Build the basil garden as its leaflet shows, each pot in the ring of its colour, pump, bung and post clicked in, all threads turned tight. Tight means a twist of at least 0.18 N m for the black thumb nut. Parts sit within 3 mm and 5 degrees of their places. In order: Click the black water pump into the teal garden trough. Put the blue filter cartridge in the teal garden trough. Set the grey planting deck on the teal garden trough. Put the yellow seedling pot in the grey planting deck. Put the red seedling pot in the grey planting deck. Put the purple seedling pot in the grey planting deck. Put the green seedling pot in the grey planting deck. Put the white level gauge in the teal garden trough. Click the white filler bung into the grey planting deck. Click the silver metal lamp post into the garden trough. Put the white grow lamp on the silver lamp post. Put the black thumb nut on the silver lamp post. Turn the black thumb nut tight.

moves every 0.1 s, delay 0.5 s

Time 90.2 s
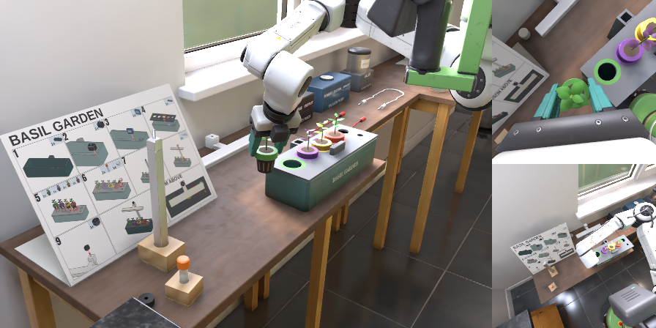C526 R517614501488587548597501523052e565539540

R513515511500507499500
R505518505
R501512501
hold
hold
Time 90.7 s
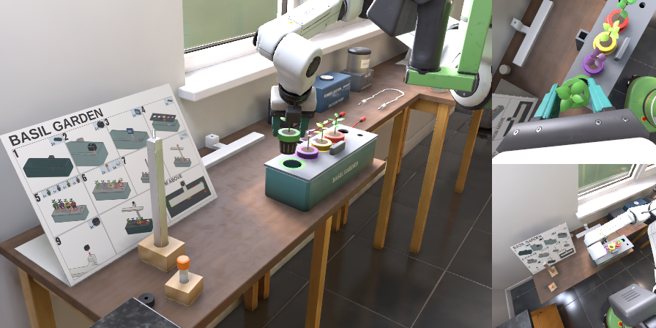C526 R530611512502587550600501496052e576536546

R500500500
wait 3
R501505499
R501512499
R501515499
R500514499
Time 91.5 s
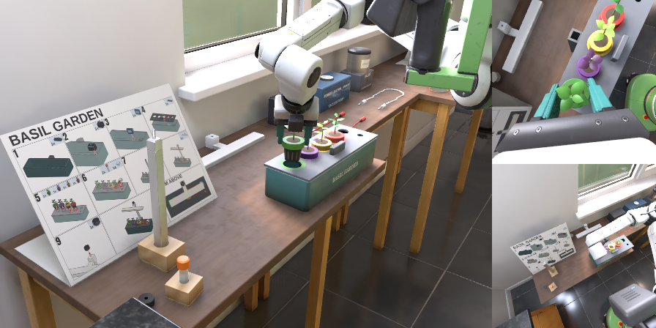C526 R532617514504587549600500492052e577540548

R500513500
R500513500
R501514500
R500513500
R500507500
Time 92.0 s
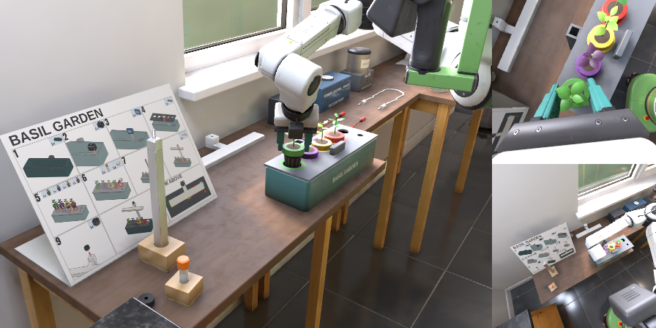C526 R532622514504587549600500492052e576544548

R500502500
hold
hold
R500500500500500500511
hold
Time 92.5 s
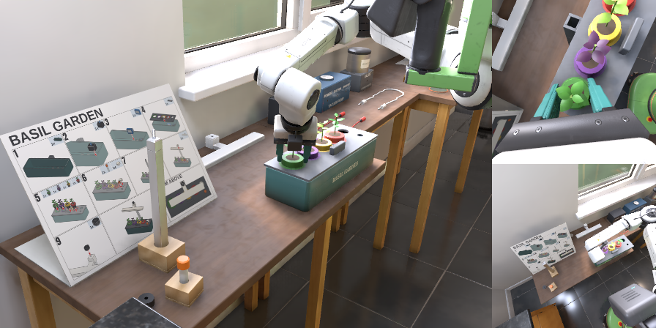C526 R532629514504587549600500492052e574548548

hold
hold
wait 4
R500494498
R500483494
R499472490
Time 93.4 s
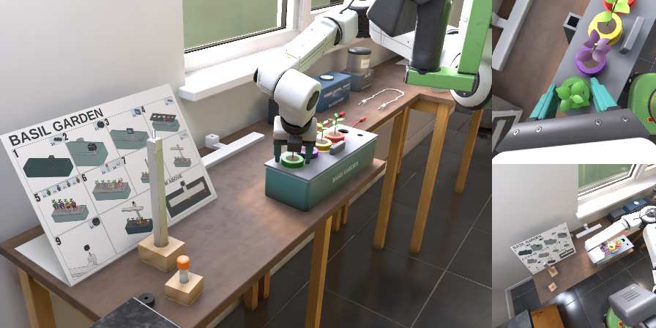C526 R532629514504587549600500492063e574548548

R499466487
R497468485500498500500
R494474482500495500500
R490482479500491500500
R486488477500486500500
R484494475500482500500
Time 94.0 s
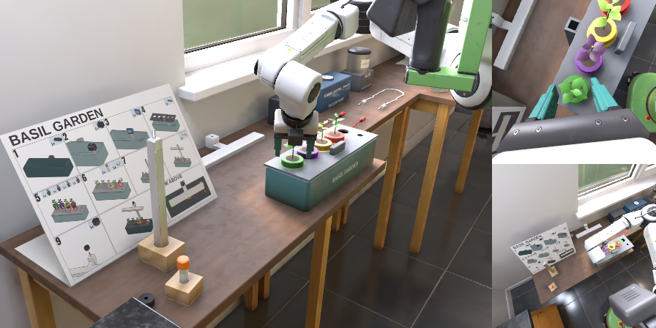C526 R532620511504587549600500492063e573542546

R482498473501480500500
R480501469500480500500
R478503466500481500500
R479504467500481500481
R482504471500481501500
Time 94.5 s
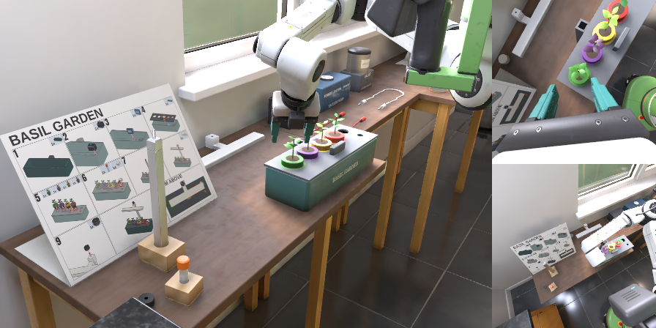C526 R528610502498587549600500505063e568537542

R484504475500481501500
R485505477500481500500
R485505476500481500500
R485505475500481500500
R484506474500481500500
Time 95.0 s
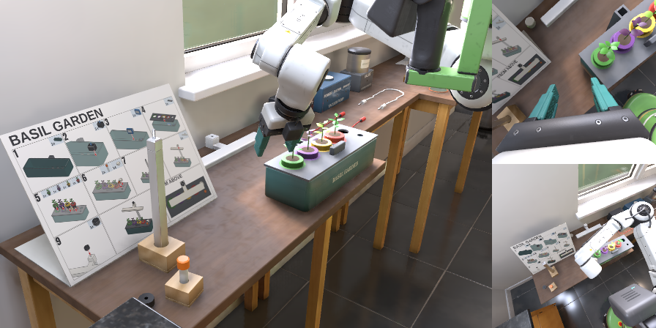C526 R516611484479587545590500543063e554537531

R484507473499480500500
R484507473499480500500
R484506473500481500500
R485506473500481501500
R486506474500481501500
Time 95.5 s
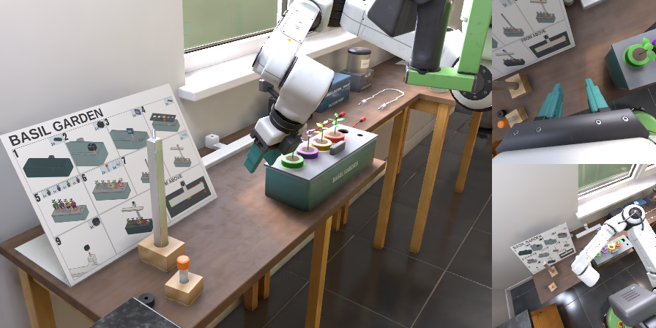C526 R508614471464586536570499571044e548539526

R486505475500481500500
R486505476500481500500
R486505474499481500500
R484505469499480500500
R482505466500480500500
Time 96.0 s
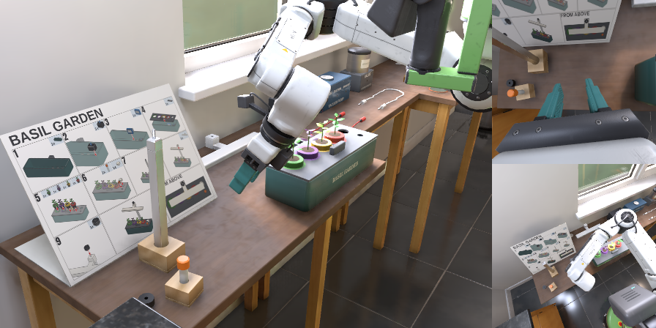C526 R500618456454586521541500591044e543542521

R482504466500481500500
R483503468500481500500
R484501470499481501500e493504490
R486502474499482501500
R487503478500483500500
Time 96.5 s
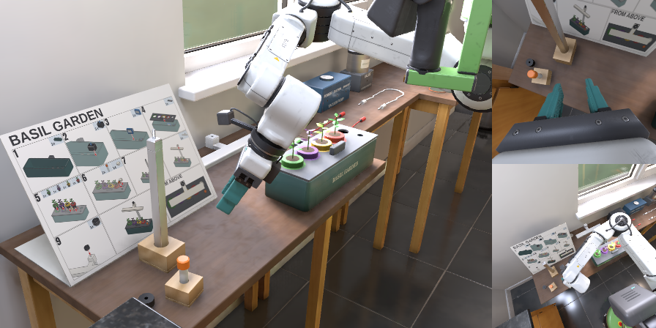C526 R492620442450587504506500600044e538546516

R488508482500487500500
R488512486
R490512491
hold
hold
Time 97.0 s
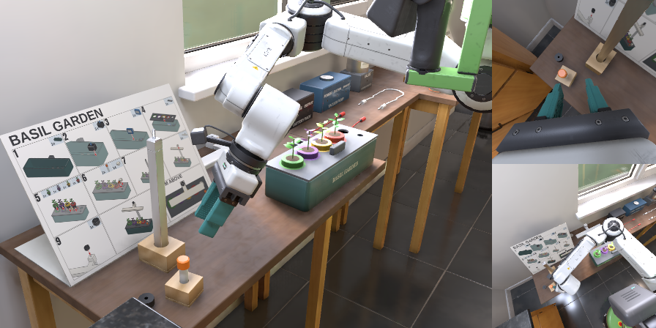C526 R483622426451586487473499596044e534549510

R500499500
hold
hold
hold
R497505498
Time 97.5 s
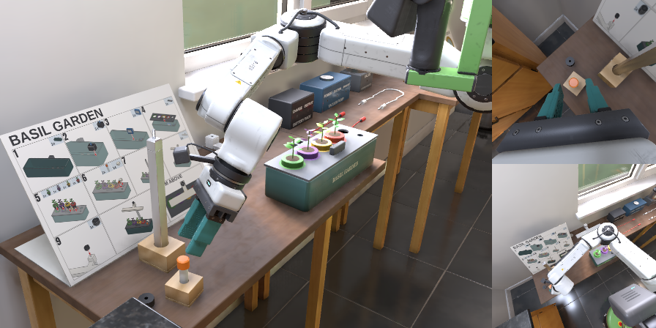C526 R479627421453586483465499594044e532553506

R494511496500500499500
R493514496
R493514496
R493513497
R494511497
R496507499
hold
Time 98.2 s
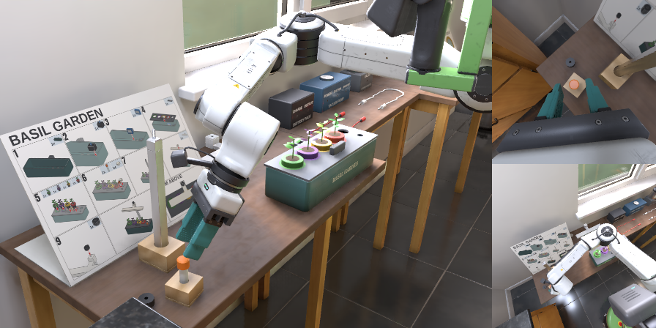C526 R477630419453587483465500594044e531556504

hold
R500499500500500500466
hold
hold
hold
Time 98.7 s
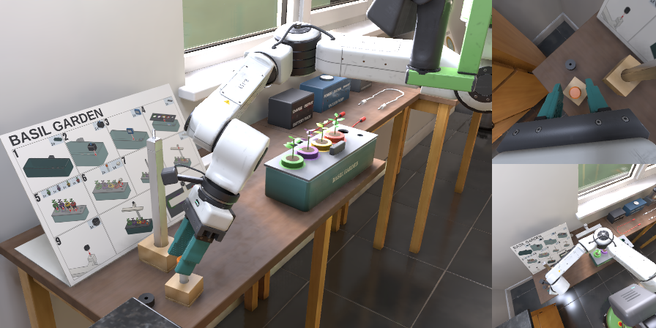C526 R474635418454587483465500594044e529560502

hold
hold
hold
hold
hold
hold
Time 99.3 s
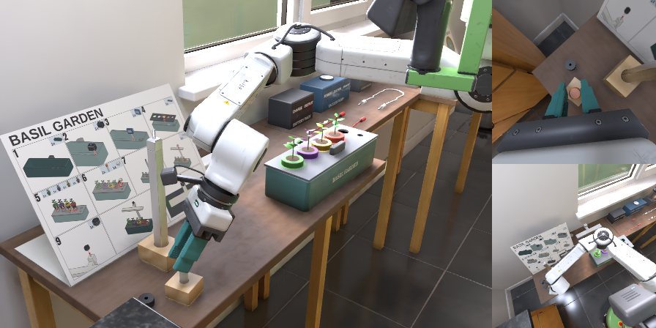C526 R474635418454587483465500594021e529560502

R501491500
R501483500
R500478500
R500479500
R501479501
R502479503
R505479510
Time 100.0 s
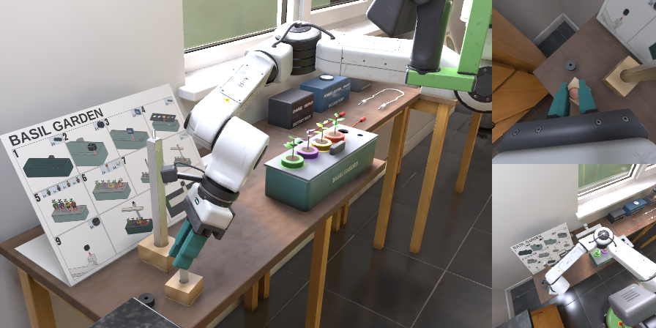C526 R474632418453587483465500594020e530558503

R509480518
R515480530
R520479540
R524478546499501500500
R525478547e537481541
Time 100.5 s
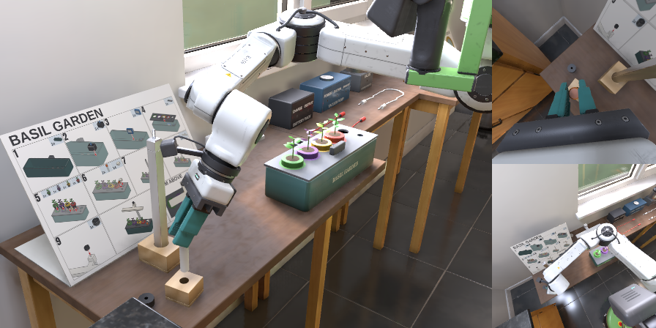C526 R475621420453587483465500594020e532551506

R525479547
R524478547
R526479547500501499500
R527480546
R529482546501501500500
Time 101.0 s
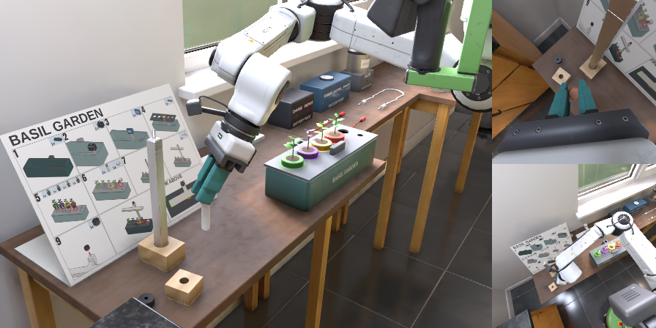C526 R485610441453586482465500594020e546543525

R530484546
R531485546
R532486545
R533486544499501500500
R534487544
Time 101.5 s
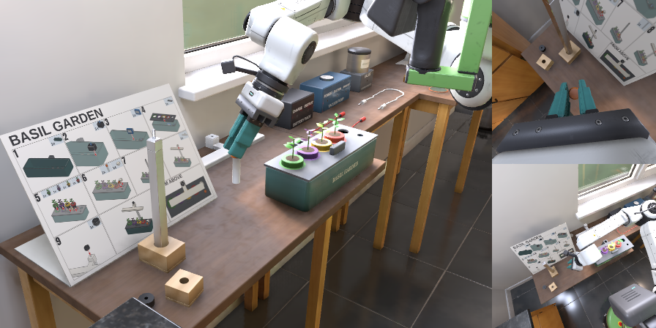C526 R498600463453587483466501594020e566537541

R535489544500501499500
R536490543
R536490543500501500500
R537491543500501500500
R538492542
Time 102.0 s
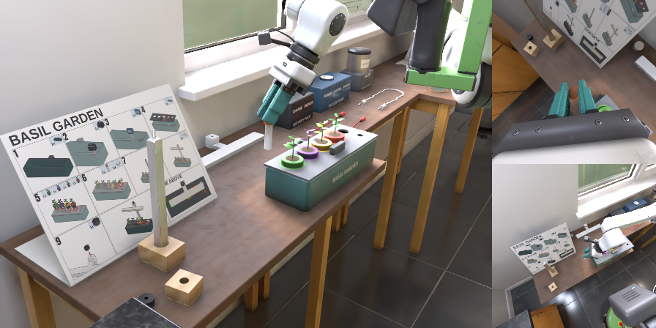C526 R517591489452586483468500595020e606538555

R538492541
R538493541500501499500
R538494542
R538496542500501500500
R539497542500501500500
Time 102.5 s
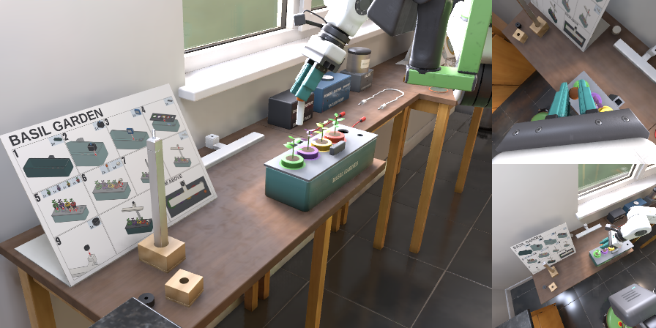C526 R536586512452586484469500595020e639546554

R539499542
R539502542500501499500
R538509541
R537516538500501500500
R532529530
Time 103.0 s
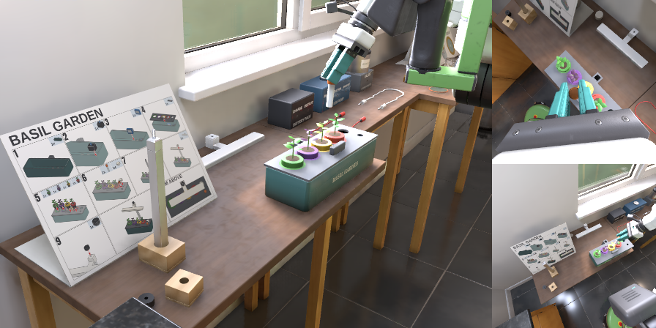C526 R557583534452586485470500595020e664556544

R525541521501501499500
R517544513
R511540508500501499500
R506532504500501500500
R503525502
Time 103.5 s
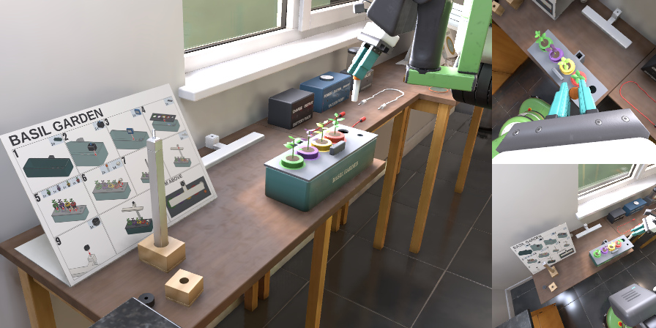C526 R576590554451586485471500596020e677568535

R501514500
hold
hold
hold
hold
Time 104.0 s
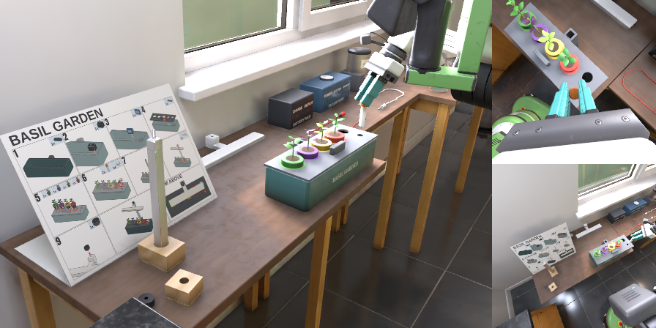C526 R582610558452586486473500596020e681580529

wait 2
R499505499
R498510498
R498512498
R500510499
R500506500
hold
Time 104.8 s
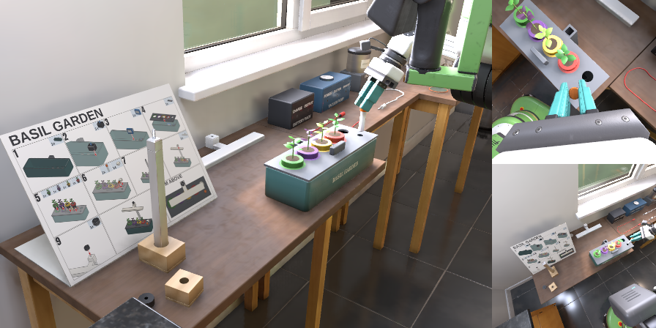C526 R582612558452587486473500596020e681581529

hold
hold
R500510500
R500521500
R500526500
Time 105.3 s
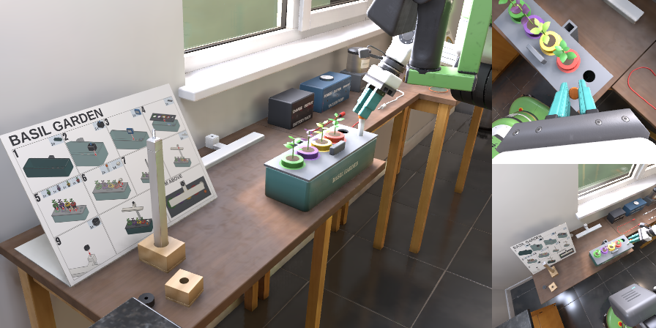C526 R581616558452587486473500596020e680583528

R501523500
R500518500
R500512500
R500506500
R500502500
hold
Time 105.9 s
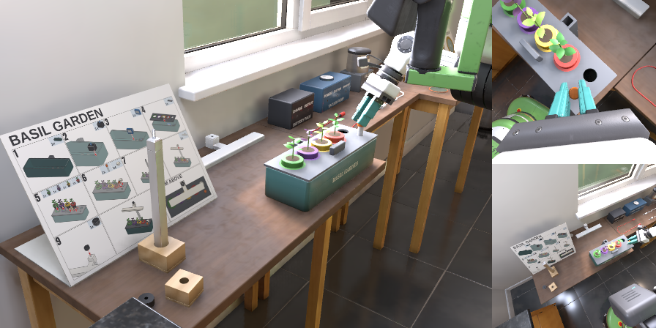C526 R581624558452586486473500596020e680589526

hold
R500500499500500500516
hold
hold
R500500500
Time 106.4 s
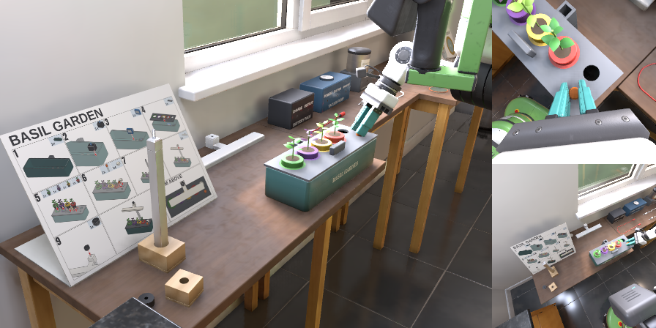C526 R581629558452587486473500596020e680591525

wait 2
R501497500
R502487501
R503475501
R499465500500501500500
R491460499
R476463497500502500500
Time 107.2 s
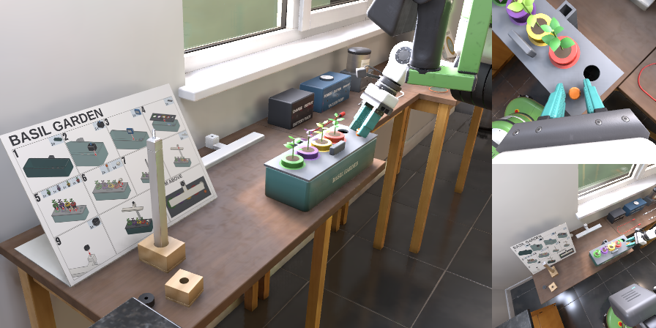C526 R581629558452587486473500596036e680591525

R461469495500503500522
R450479493500503501500
R445487493500504501500
R443494493500505501500
R443496492500506502500
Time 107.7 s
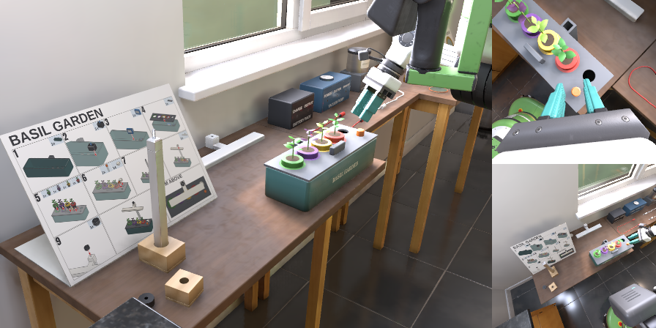C526 R579613558452587487474500597036e678580531

R443497492500505502500
R443498492500505501500
R443500493500504501500
R443502493500504501500
R443504493500505501500
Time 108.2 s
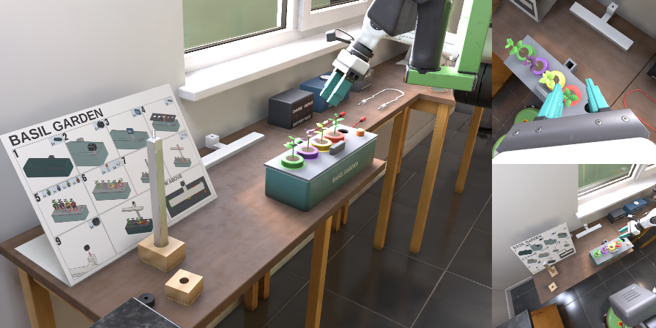C526 R552605554450586490481500598053e658572547

R443506492500505501500
R444508493501505501500
R444512493501505501500
R445516494500505501500
R447521494500504501500
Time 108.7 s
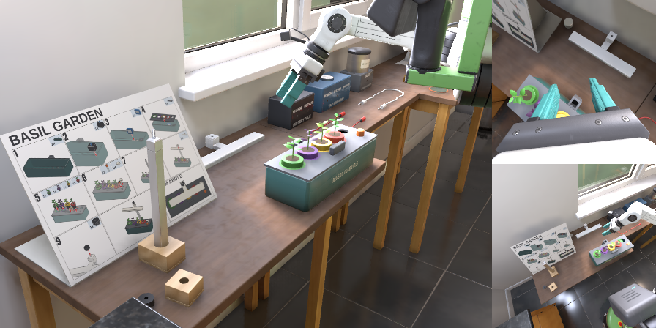C526 R525605550449586494488500599058e636568556

R451528494501504501500
R454534494501504501500
R458538495500504501500
R461541496500504501500
R465541497501504501500
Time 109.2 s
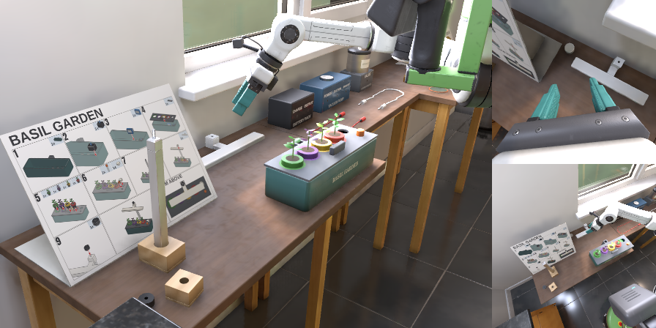C526 R492611546447585498498501600058e602568557

R469539498501504501500
R476532500
R484524501
R493513502
R498505501
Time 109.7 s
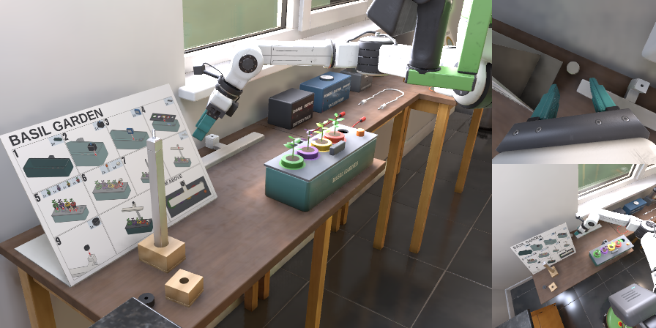C526 R468629542446584502505501600058e580577550

hold
hold
hold
R497505501
R493510502
